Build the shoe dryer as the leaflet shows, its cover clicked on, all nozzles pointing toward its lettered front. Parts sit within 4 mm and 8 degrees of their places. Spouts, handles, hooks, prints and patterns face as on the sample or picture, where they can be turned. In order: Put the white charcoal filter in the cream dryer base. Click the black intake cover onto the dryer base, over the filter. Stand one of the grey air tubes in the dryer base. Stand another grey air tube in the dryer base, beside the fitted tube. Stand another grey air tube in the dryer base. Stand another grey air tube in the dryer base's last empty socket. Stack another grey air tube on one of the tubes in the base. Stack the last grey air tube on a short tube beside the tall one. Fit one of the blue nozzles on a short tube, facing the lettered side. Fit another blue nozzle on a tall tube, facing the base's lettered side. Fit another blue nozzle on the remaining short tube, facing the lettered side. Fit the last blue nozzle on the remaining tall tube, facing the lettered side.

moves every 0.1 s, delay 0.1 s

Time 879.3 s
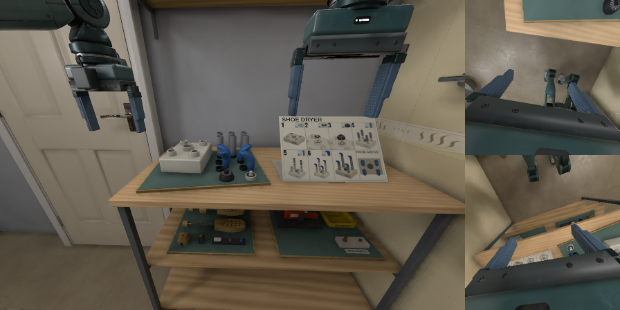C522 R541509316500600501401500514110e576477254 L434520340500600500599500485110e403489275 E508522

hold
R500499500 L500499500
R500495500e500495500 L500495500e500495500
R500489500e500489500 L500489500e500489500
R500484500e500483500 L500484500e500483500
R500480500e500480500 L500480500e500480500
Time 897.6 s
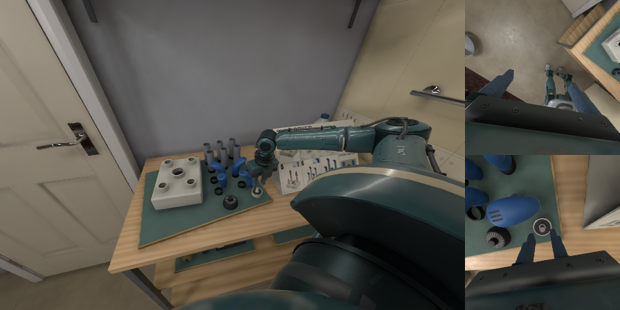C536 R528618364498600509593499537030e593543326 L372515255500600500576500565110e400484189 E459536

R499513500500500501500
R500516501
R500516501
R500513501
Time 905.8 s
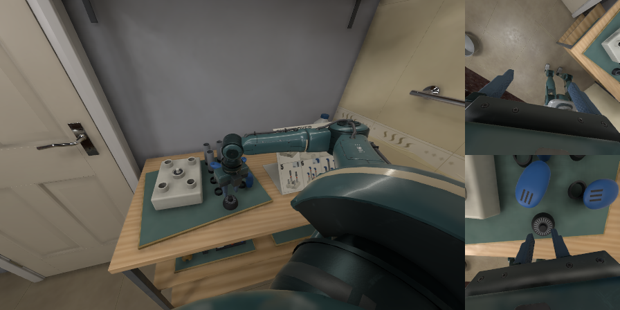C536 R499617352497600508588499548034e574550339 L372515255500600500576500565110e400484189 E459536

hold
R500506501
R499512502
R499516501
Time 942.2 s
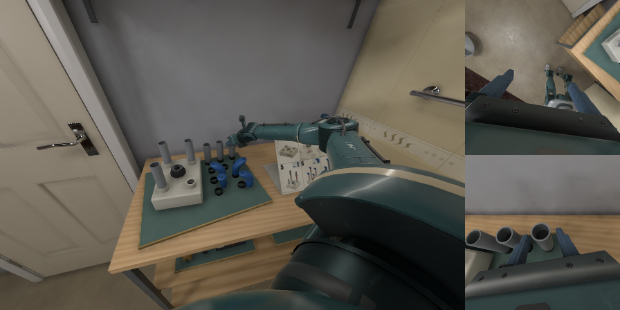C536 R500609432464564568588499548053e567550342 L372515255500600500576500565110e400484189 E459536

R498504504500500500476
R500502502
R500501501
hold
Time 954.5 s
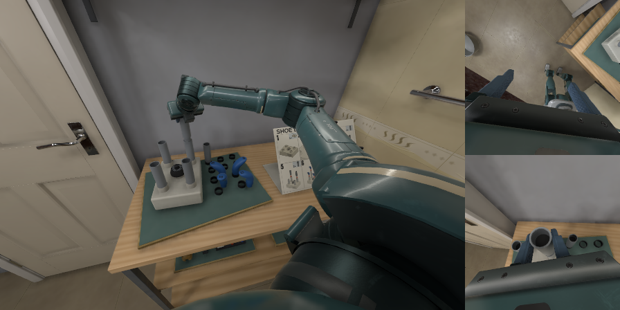C535 R451561401463563568587499548034e544533347 L372515255500600500576500565110e400484189 E459536

R501514500
hold
R500515501
R500515502497500498500
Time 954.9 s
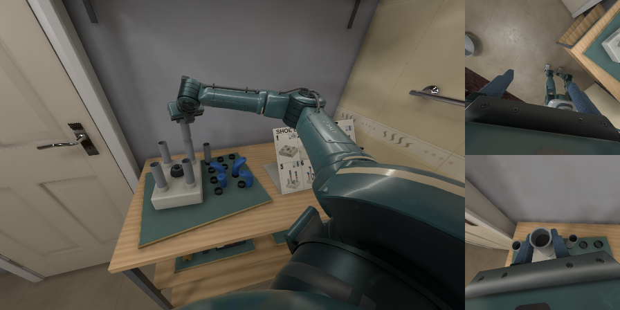C535 R451561401462562569587499549034e544534348 L372515255500600500576500565110e399484189 E459536

hold
hold
R503514503495500501490
R505514505492500504500
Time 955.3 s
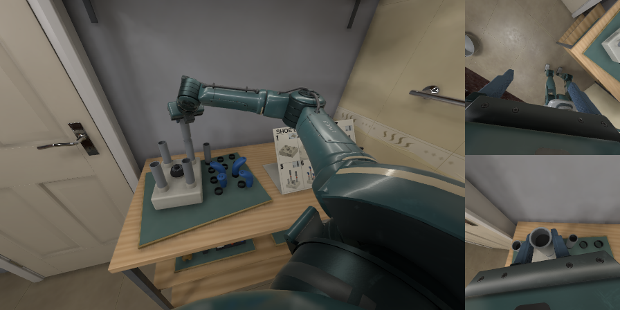C535 R451561402462563568587501549034e545534348 L372515255500600500576500565110e399484189 E459536

R501514505491500500500e499499500
R496515504492500493500
R494515501497501489500
R494516498501500488500
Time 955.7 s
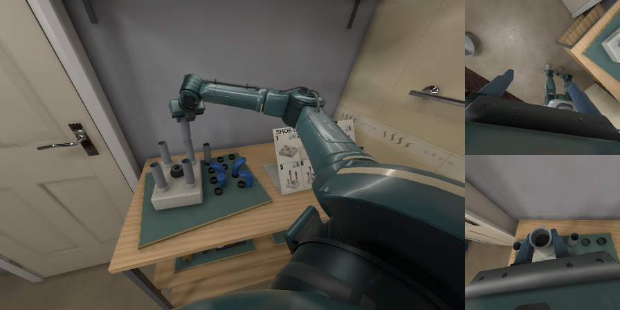C535 R450562403463567564587502549034e542532348 L372515255500600500576500565110e399484189 E459536

R497516495504500491500
R500517494505500496500
R503512495506500502500
R506512497503500506500
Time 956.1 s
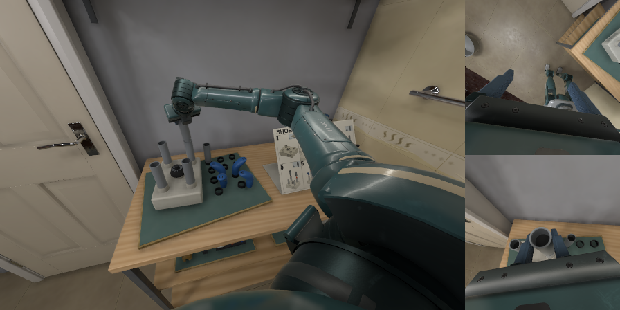C535 R450563400466562571587493548034e541533348 L372515255500600500576500565110e399484189 E459536

R508512501499500507500
R507513504494500507500
R505514506491500504500
R501514507490500500500
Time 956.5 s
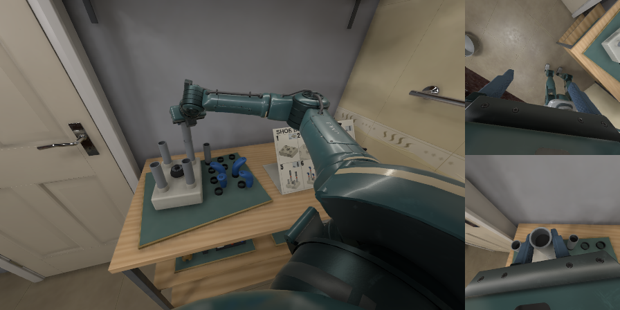C535 R452563401459560569587504549034e547535347 L372515255500600500576500565110e399484189 E459536

R497514504494500495500
R495513500499501492500
R496513499500501493500
R499513500499500496500
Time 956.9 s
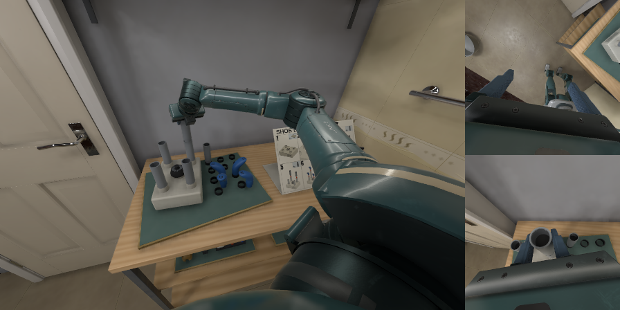C535 R451563402463564568588499548034e544534348 L372515255500600500576500565110e399484189 E459536

hold
hold
R500517501
R500521501
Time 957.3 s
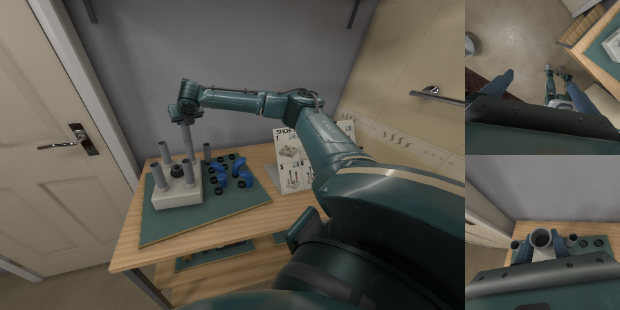C535 R451564402463564568588499548034e543534348 L372515255500600500576500565110e399484189 E459536

R501523501497500498500
R501522501
R501519501
hold
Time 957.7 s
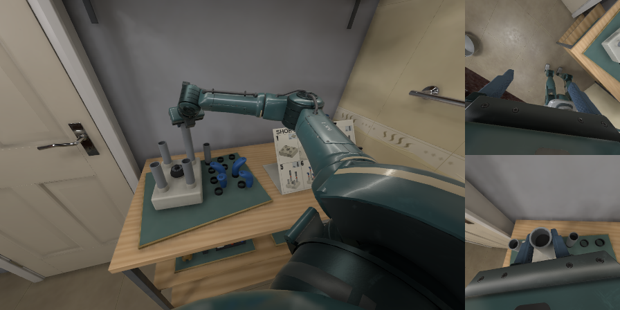C535 R451566402463564568587499548034e544535348 L372515255500600500576500565110e399484189 E459536

hold
R500520501
R500522501
R500524502496501497500
R500525502
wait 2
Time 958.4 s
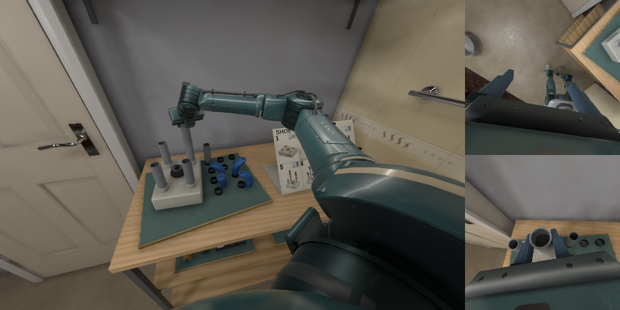C535 R451566402463564568588499548034e543535348 L372515255500600500576500565110e399484190 E459536

R500518501497500498500
R500511501498500499500
R500506500499500499500
R500502500500500500519
R500501500
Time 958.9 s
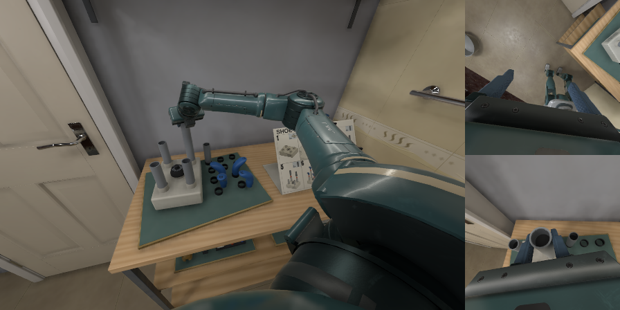C536 R451566401463563568588499548035e544535347 L372515255500600500576500565110e400484189 E459536

hold
hold
hold
hold
R504494494
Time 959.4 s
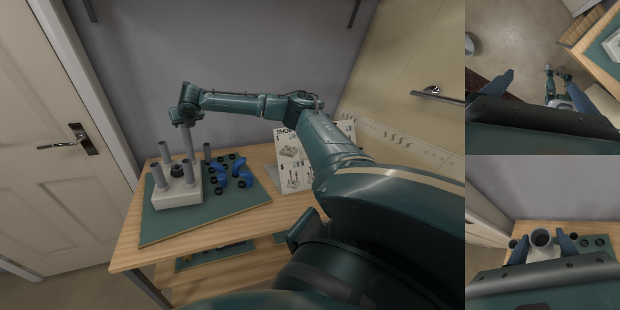C536 R451566401463564568588499548053e544535347 L372515255500600500576500565110e400484189 E459536

R507488487
R510486484e511491498
R511491485500499499500
R515504485
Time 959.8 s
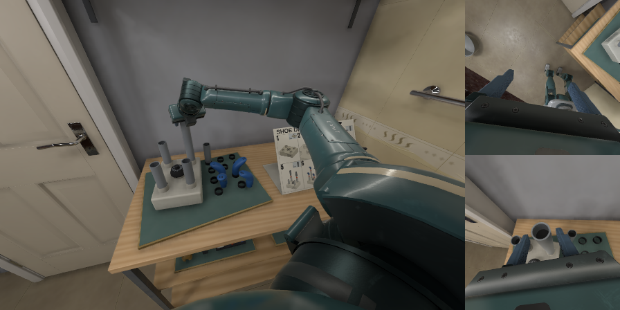C536 R454561396463563568588499548053e549532347 L372515255500600500576500565110e400484189 E459536

R520519486500498500500
R526533491499497500500
R528539499499496500500
R527541511500496500500
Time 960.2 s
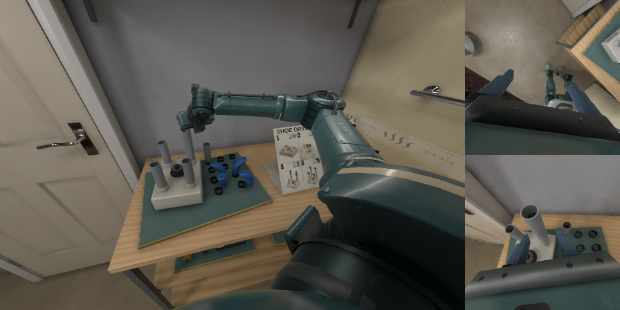C536 R463570391461564566586499551053e560537345 L372515255500600500576500565110e400484189 E459536

R524539521500496500500
R520538529500496499500
R515537533500496500500
R509537534500496500500
